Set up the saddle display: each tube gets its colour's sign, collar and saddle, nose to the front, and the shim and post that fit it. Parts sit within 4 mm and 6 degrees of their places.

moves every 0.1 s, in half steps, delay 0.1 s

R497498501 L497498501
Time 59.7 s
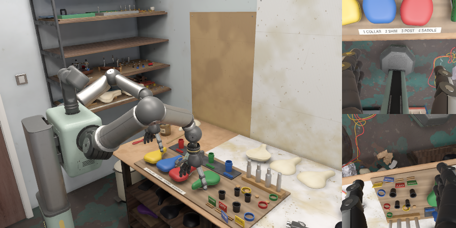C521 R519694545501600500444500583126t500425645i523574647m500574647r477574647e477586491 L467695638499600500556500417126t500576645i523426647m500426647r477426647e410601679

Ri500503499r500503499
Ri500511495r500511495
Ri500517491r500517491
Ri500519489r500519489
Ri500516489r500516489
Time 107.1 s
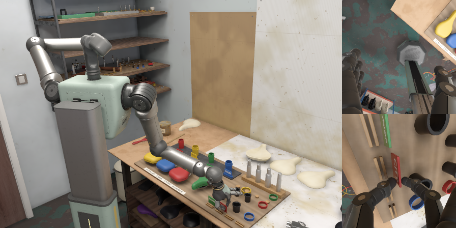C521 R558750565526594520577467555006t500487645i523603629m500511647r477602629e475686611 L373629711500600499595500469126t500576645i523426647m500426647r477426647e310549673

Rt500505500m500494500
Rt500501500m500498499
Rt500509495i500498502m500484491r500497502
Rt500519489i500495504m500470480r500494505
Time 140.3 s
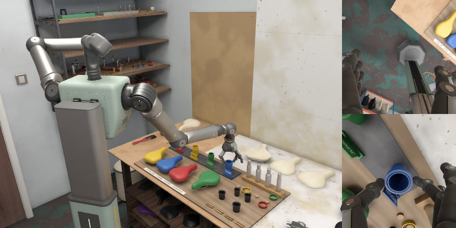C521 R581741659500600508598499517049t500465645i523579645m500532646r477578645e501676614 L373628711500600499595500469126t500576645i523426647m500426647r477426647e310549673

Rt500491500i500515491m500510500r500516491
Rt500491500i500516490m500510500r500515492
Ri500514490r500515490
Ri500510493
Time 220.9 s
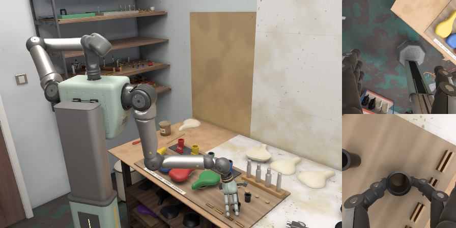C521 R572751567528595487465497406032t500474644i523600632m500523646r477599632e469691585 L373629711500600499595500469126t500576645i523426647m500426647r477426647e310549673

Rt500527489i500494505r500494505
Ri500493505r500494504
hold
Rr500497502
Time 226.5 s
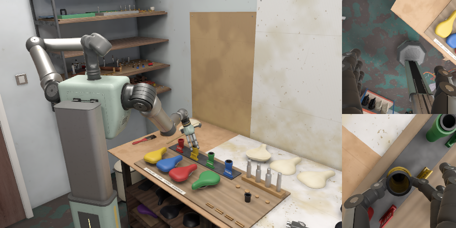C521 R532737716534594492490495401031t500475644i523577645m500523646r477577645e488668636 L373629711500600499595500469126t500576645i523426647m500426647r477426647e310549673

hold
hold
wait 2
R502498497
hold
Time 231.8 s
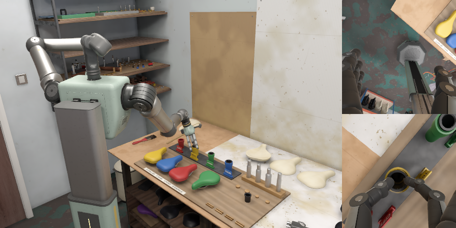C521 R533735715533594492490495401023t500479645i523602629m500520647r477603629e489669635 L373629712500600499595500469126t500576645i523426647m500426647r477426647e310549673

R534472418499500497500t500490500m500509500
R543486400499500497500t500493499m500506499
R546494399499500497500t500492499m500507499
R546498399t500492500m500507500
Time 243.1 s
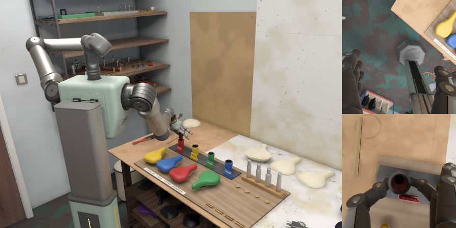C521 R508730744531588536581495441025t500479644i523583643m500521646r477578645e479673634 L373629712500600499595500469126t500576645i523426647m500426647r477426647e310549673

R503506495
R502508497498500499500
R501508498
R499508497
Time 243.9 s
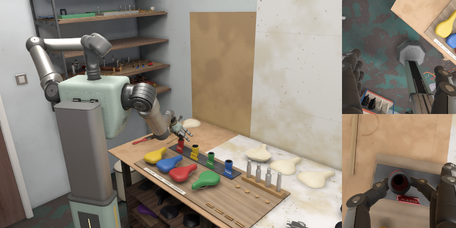C521 R509734744532588535581494442025t500479644i523583643m500521646r477578645e479673634 L373629712500600499595500469126t500576645i523426647m500426647r477426647e310549673

R502512497
R502510497
R502510497
R502510497
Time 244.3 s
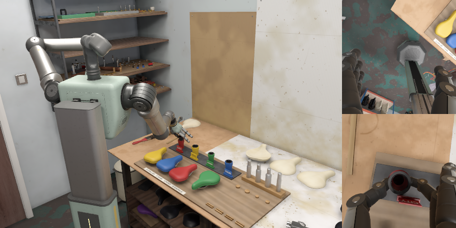C521 R509737744532588535581494442025t500479644i523583643m500521646r477578645e478673635 L373629712500600499595500469126t500576645i523426647m500426647r477426647e310549673

hold
hold
Rt500524490i500505497m500462480r500499500
Rt500512496i500503499m500480493
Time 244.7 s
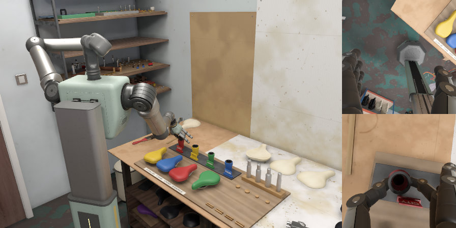C521 R509738744532588535581494442025t500479644i523583643m500521646r477578645e478673635 L373629712500600499595500469126t500576645i523426647m500426647r477426647e310549673

Rt500500499i500499500m500499500r500501500
Rt500499500i500498501m500501500r500501500
R502498497i500496502
Ri500498502
Rt500499500i500500501m500501500r500503499
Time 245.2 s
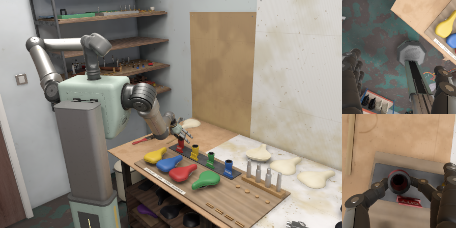C521 R509738743532588535581494442030t500476644i523583643m500523646r477579645e478673635 L373629712500600499595500469126t500576645i523426647m500426647r477426647e310549673

Rt500495500i500505497m500506500r500507497
Rt500493500i500511493m500507500r500514492
Rt500493500i500515490m500505500r500513492
Rt500496500i500512492r500512492
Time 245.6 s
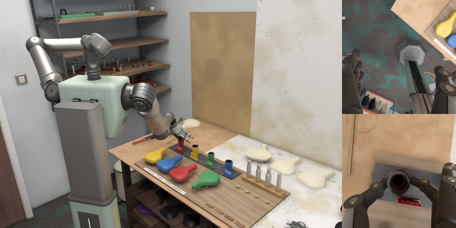C521 R509738743532588534581493441038t500472644i523585643m500527646r477586641e478673635 L373629712500600499595500469126t500576645i523426647m500426647r477426647e310549673

Rt500499500r500510492
R501496498i500504496r500507494
Ri500506495
R502494497i500506495r500502498
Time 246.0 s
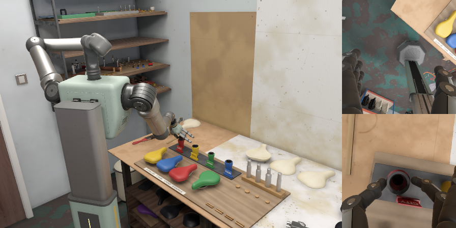C521 R509738743532588534581493441043t500469644i523596635m500529646r477598633e478673635 L373629712500600499595500469126t500576645i523426647m500426647r477426647e310549673

R500482496
R500466496i500502498r500505495
R500466496
hold
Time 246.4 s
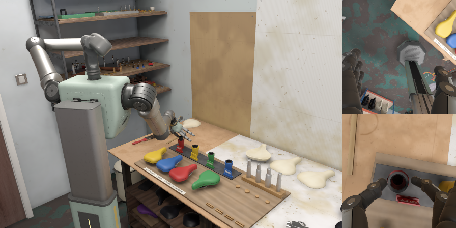C521 R509734743532588535581493442043t500469644i523602630m500529646r477597634e479673634 L373629712500600499595500469126t500576645i523426647m500426647r477426647e310549673

Ri500502498
hold
Rt500499500i500502498
R501496498t500503500m500497500
R501492498t500506500m500493500
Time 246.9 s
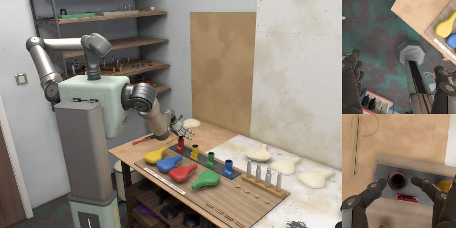C521 R509732743532588535581493442043t500469644i523601631m500529646r477598633e479673634 L373629712500600499595500469126t500576645i523426647m500426647r477426647e310549673

R501492498t500510500m500490500
Rt500511500m500489500
R500498496t500511500m500491500
Rt500506498i500501499m500490497r500504497
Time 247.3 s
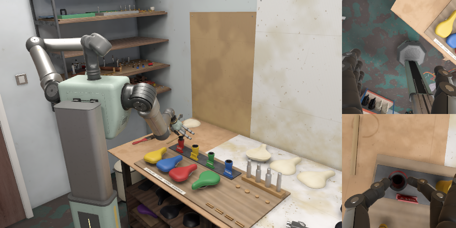C521 R509731743532588535581493441026t500477644i523600631m500520646r477598633e479673634 L373629711500600499595500469126t500576645i523426647m500426647r477426647e310549673

Rt500499500i500503498m500500501r500505496
R501500498t500501501m500499501
R501506498t500503500i500502498m500496499r500502498
R499514497t500514495i500497502m500480491r500498501
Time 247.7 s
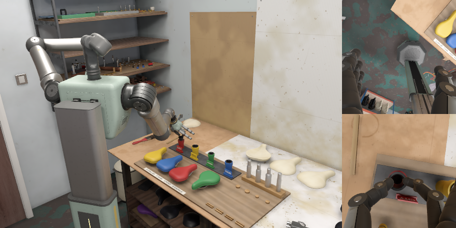C521 R509732743532588535581493441017t500481644i523601631m500515646r477601630e479673634 L373629712500600499595500469126t500576645i523426647m500426647r477426647e310549673

R499520497t500501501i500501499m500500501r500501499
R500522496t500502500i500501499m500498500r500502498
R502520497t500495503i500503498m500510504r500503498
R499522497t500494503m500510503r500504496
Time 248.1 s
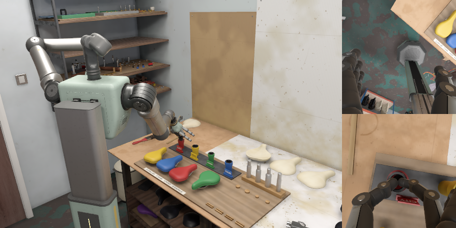C521 R509735743532588535581494441000t500489643i523601630m500506644r477599632e478673634 L373629711500600499595500469126t500576645i523426647m500426647r477426647e310549673

R499516497t500493503m500510504e503494506
Rm500508503
R502506497t500493503m500508503r500501499
Rt500492503m500509503
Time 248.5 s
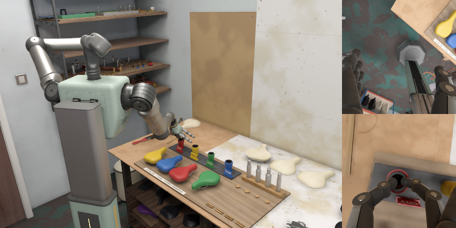C521 R509738743532588535581494441006t500487644i523603629m500511645r477602629e479673635 L373628711500600500595500469126t500576645i523426647m500426647r477426647e310549673

Rm500510503
R502488497499500502500t500487502m500514503
R502462497t500482502m500519503
R511434490499496502500t500479501m500516501
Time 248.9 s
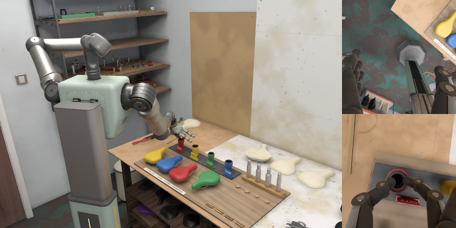C521 R509736743532588534581494442020t500481645i523603629m500519647r477602629e479673634 L373629712500600499595500469126t500576645i523426647m500426647r477426647e310549673

R520414477496492502500t500488500m500508499
R538420455496492502500t500495499
R554440436495492504500
R566464423495490504500t500501499
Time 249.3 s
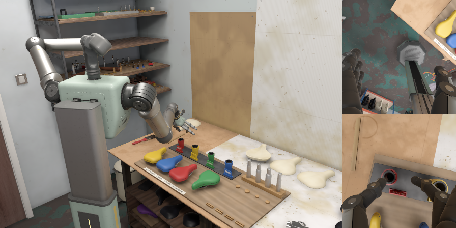C521 R515720736528590534584494446045t500467646i523603629m500530647r477602629e483675629 L373629712500600499595500469126t500576645i523426647m500426647r477426647e309549673

R570482421495490504500
R572492417495490504500
R571496419495490504500
R571498419495492501500
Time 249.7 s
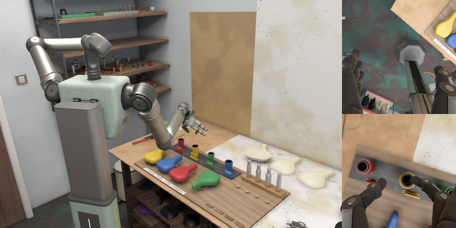C521 R530716719522592533588496453044t500468645i523603629m500530647r477602629e483681619 L373629711500600499595500469126t500576645i523426647m500426647r477426647e310549673

R568498420495492501500
R569498418494490503500
R569498418494490503500
R571498419495492501500
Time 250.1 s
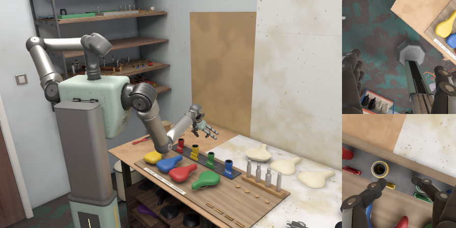C521 R545716701518593531592496460044t500468645i523603629m500530647r477602629e481683614 L373628711500600499595500469126t500576645i523426647m500426647r477426647e310549673

R570498421495492501500
R569496418494490503500
R569496418494490503500
R568498420495492501500
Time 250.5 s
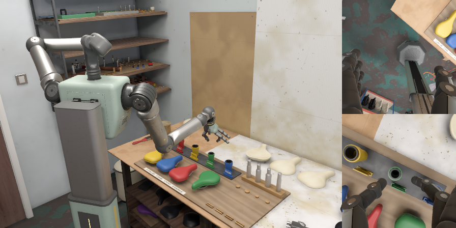C521 R561716684513595529594497467044t500468645i523603629m500530647r477602629e482683614 L373629711500600499595500469126t500576645i523426647m500426647r477426647e310549673

R571498419495492501500
R571498419495490501500
R569498418495490501500
R568496420494492503500
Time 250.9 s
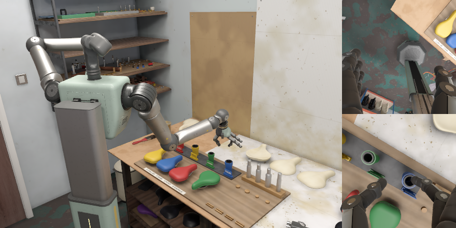C521 R576716666510596526597497475044t500468645i523603629m500530647r477602629e489681615 L373629711500600499595500469126t500576645i523426647m500426647r477426647e310549673

R568496420492492502500
R568496420493492500500
R568498417495490501500
R564498424495490501500
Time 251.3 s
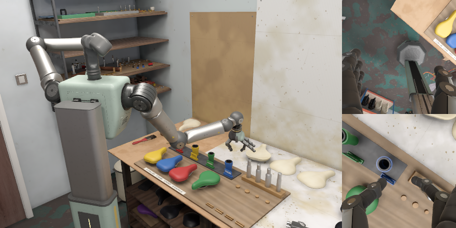C521 R592716648506597522598498481044t500468645i523603629m500530647r477602629e501676613 L373628711500600500595500469126t500576645i523426647m500426647r477426647e310549673

R558496430495492501500
R544496445493492500500
R533496459493490500500
R519498476
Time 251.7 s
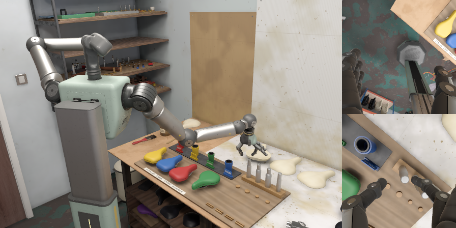C521 R603716635503598519599499488044t500468645i523603629m500530647r477602629e513671607 L374628711500600500595500469126t500576645i523426647m500426647r477426647e310549673

R506496490498498499500
hold
hold
hold
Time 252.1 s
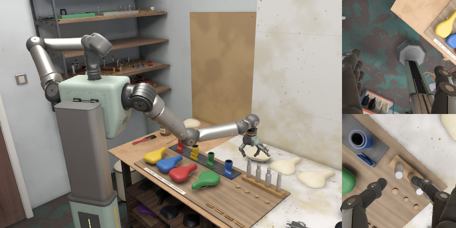C521 R605716632503599517600499491044t500468645i523603629m500530647r477602629e516669605 L373628711500600499595500469126t500576645i523426647m500426647r477426647e310549673

hold
hold
R496498500
R493498500
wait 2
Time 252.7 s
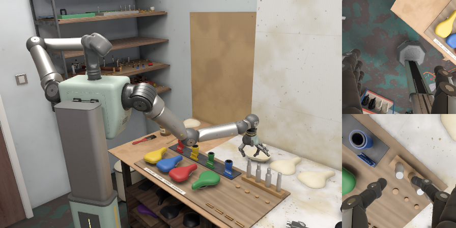C521 R605716632503599517600499491044t500468645i523603629m500530647r477602629e516669605 L374628711500600500595500469126t500576645i523426647m500426647r477426647e310549673

R498500499m500499500
R500516500502498501500t500504500m500495500
R502534501t500505500m500494500
R502546501t500505500
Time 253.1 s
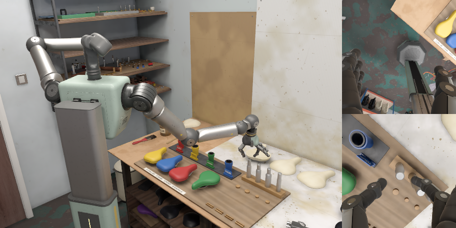C521 R605717633502599517600499491042t500469645i523603629m500529647r477602629e516669605 L373628711500600500595500469126t500576645i523426647m500426647r477426647e310549673

R500548500m500495499r500499501e506500485
R498538499t500508498i500497503m500487496r500496503e505500487
R497522498t500501500i500499500m500500499r500501500e502500492
R497508498m500504501
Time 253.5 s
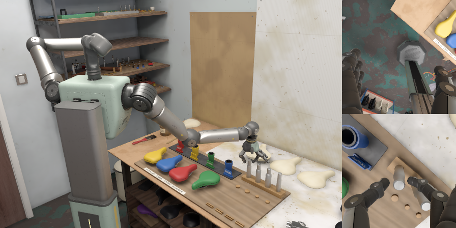C521 R606728633502599517600500491028t500474645i523602629m500521646r477601630e517669603 L374628711500600499595500469126t500576645i523426647m500426647r477426647e310549673

Ri500502498m500506502
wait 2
Rt500503500m500497500
Rt500504500m500495500
Rt500504500m500495500
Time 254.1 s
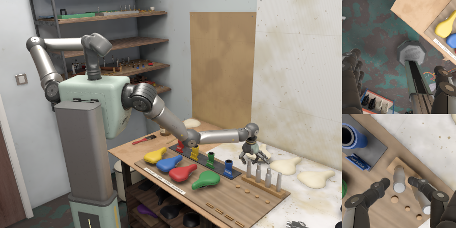C521 R605729633502598517600499491031t500475645i523603629m500523647r477603629e517669602 L373628711500600500595500469126t500576645i523426647m500426647r477426647e310549673

Rt500504500m500495500
Rt500504500m500495500
Rt500504500m500495500
Rt500504500m500495500
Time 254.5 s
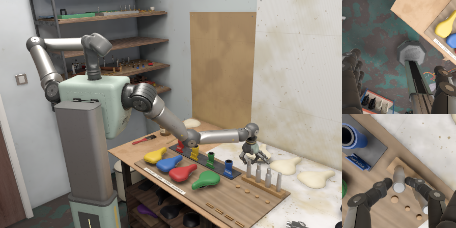C521 R605729633502598517600499491020t500480645i523603629m500517647r477603629e517669602 L373628711500600500595500469126t500576645i523426647m500426647r477426647e310549673

Rt500504499i500499501m500493497r500499501
Rt500514494i500495504m500477489r500495504
Rt500523489i500494505m500465479r500494505
Rt500526486i500494505m500462476r500494505
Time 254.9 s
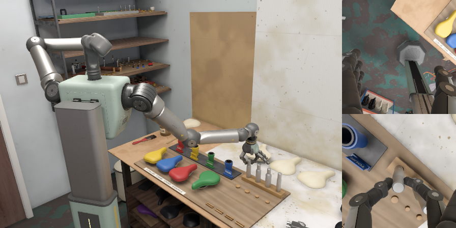C521 R605729633502598517600499491015t500481645i523602630m500515646r477602630e517669602 L373628711500600500595500469126t500576645i523426647m500426647r477426647e310549673

Rt500526486i500494505m500462476r500494505
Rt500526487i500494505r500494505
Ri500493505r500493505
Ri500493504r500493504
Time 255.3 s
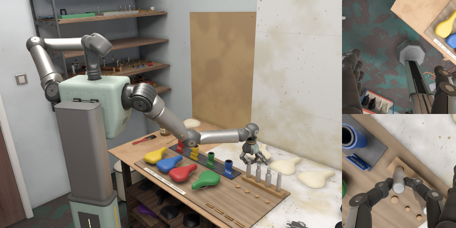C521 R605729633502598517600499491014t500483644i523594636m500514646r477594636e517669602 L374628711500600500595500469126t500576645i523426647m500426647r477426647e310549673

R497482498i500493504r500495503
R497460498i500493504r500494503
R491434507i500493504r500493504
R481414517
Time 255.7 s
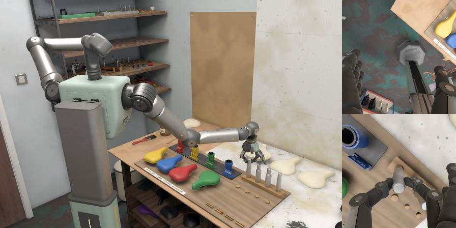C521 R606725633502598517600499491014t500483644i523586641m500514646r477587641e517669603 L374628711500600500595500469126t500576645i523426647m500426647r477426647e310549673

R465416535i500495502r500495503
R446436556
R431458573
R428476578
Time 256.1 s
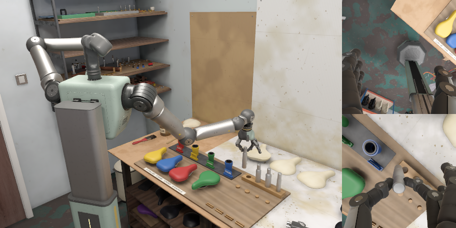C521 R599709641503598517600499491014t500483644i523579644m500514646r477580645e512670611 L373628711500600500595500469126t500576645i523426647m500426647r477426647e310549673

R426486582
R427490580
R425492579
R427492577
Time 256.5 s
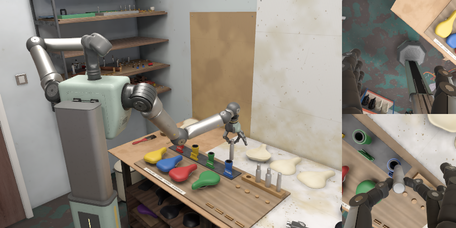C521 R583706659503599517600499491014t500483644i523579645m500514646r477579645e501674618 L373629711500600499595500469126t500576645i523426647m500426647r477426647e310549673

R427492580503500499500
R427492580
R428490578e471498525
R427490580
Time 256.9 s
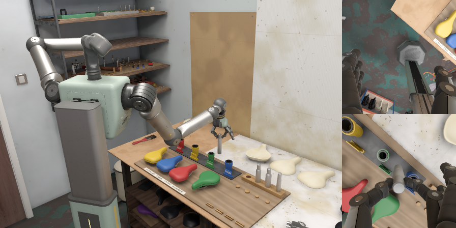C521 R567704677503598517600498491014t500483644i523579645m500514646r477579645e493676622 L373629711500600499595500469126t500576645i523426647m500426647r477426647e310549673

R427492580
R428494578
R427492580
R427490580
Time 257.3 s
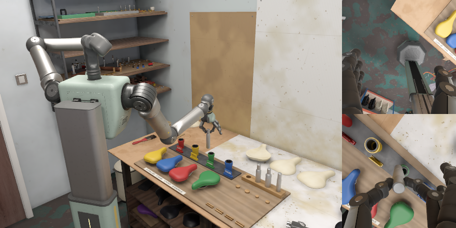C521 R551703695503598517600498491014t500483644i523579645m500514646r477579645e488676626 L373629712500600499595500469126t500576645i523426647m500426647r477426647e310549673

R427490580
R428492578
R427492580
R428492578
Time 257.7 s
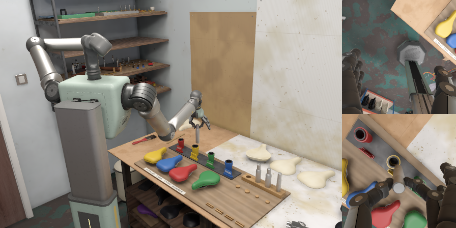C521 R535702713503599517600498491014t500483644i523579645m500514646r477579645e485673632 L373629711500600499595500469126t500576645i523426647m500426647r477426647e310549673

R428494578
R428496578
R432502576
R441510565
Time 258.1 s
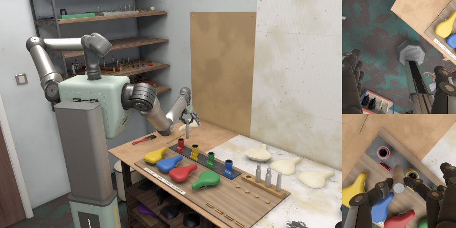C521 R519701731503599517600498491014t500483644i523579645m500514646r477579645e483666641 L373629712500600500595500469126t500576645i523426647m500426647r477426647e310549673

R454518550
R470526531
R486522512
R496508502
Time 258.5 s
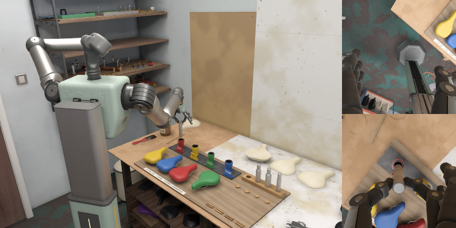C521 R509706743504599517600498491014t500483644i523579645m500514646r477579645e481660647 L373629712500600499595500469126t500576645i523426647m500426647r477426647e309549673

hold
hold
hold
hold
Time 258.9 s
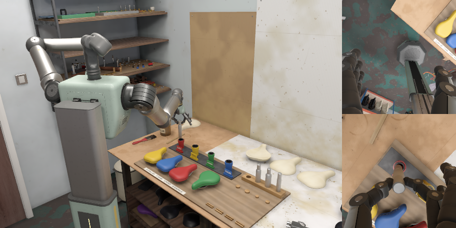C521 R508707744503598517600498491014t500483644i523579645m500514646r477579645e481660647 L373629712500600499595500469126t500576645i523426647m500426647r477426647e309549673

hold
R503498495
hold
hold
hold
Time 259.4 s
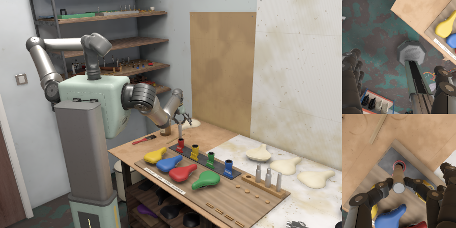C521 R508707744503598517600498491014t500483644i523579645m500514646r477579645e481660647 L373629712500600499595500469126t500576645i523426647m500426647r477426647e309549673

R501498498498500499500
R504502498498500496500
R505506499
R502510497498500499500
R500508496
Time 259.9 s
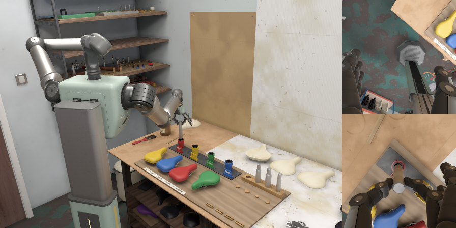C521 R509708744505599516600496491014t500483644i523579645m500514646r477579645e482660647 L373629712500600499595500469126t500576645i523426647m500426647r477426647e309549673

R499508497
R499510497
R499508497
R500508496
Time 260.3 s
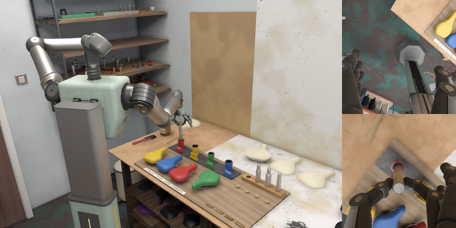C521 R509710744505599515600496491014t500483644i523579645m500514646r477579645e482660648 L373629712500600499595500469126t500576645i523426647m500426647r477426647e309549673

R502510497
R500514496
R500498496
hold
